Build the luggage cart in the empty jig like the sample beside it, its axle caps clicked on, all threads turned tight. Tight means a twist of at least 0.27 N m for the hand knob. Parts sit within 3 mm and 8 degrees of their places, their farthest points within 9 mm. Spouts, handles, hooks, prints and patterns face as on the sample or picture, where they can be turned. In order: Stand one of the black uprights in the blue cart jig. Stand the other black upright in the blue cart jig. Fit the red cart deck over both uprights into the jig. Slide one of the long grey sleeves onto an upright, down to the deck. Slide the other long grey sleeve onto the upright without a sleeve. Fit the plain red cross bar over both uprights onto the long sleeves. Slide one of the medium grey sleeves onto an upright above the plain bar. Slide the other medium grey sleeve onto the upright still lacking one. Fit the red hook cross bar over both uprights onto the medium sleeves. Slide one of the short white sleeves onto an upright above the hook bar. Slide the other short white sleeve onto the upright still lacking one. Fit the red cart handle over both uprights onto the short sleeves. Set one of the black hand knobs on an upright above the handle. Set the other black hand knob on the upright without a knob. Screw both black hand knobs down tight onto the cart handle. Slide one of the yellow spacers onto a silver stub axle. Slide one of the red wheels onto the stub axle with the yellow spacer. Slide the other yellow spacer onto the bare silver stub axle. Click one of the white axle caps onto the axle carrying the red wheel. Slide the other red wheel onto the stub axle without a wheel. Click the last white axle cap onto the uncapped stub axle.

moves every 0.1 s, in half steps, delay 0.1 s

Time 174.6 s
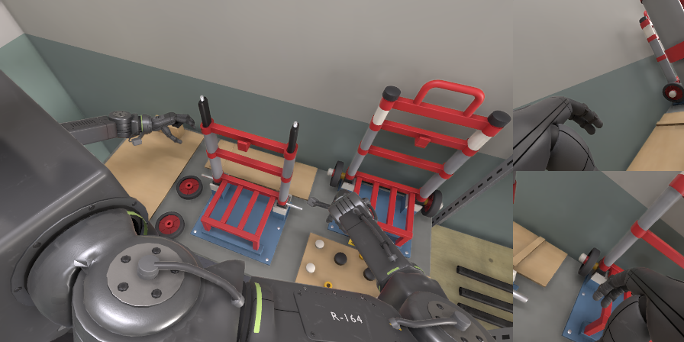C556 R554677333490600501550504586054t513506604i520572605m505572605r492534556l482533550e549592246 L438680406564577499432556452060t513497604i519425605m505424605r492466555l482467550e350626343

B462457543
B461454546
B463457544
B468464538
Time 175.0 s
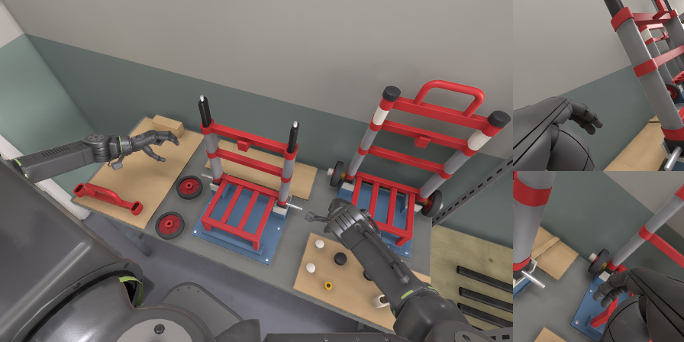C556 R550676324490599501540503592054t513506604i520572605m505572605r492534556l482533550e556592239 L426679382563577508438556445060t513497604i519425605m505424605r492466555l482467550e346626310

B476474528
B487485516
hold
hold
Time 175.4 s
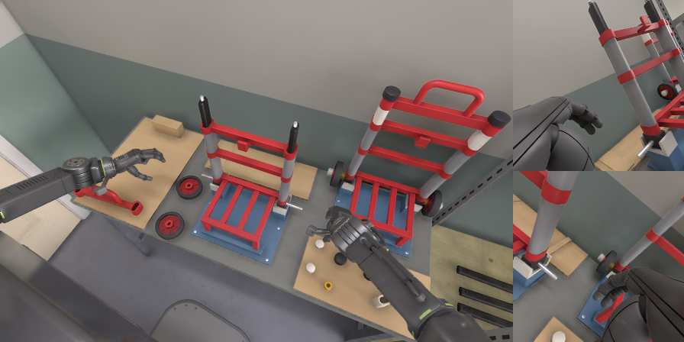C556 R548677320490599500533503594054t513506604i520572605m505572605r492534556l482533550e559592237 L421679369562577512442556441060t513497604i519425605m505424605r492466555l482467550e346626296

hold
hold
hold
hold
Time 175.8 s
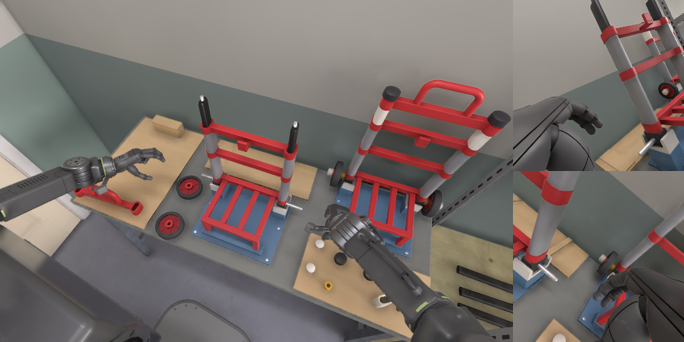C556 R548677322490599500533504594054t513506604i520572605m505572605r492534556l482533550e559592237 L420680371562577512442556440060t513497604i519425605m505424605r492466555l482467550e346626296

hold
hold
hold
hold
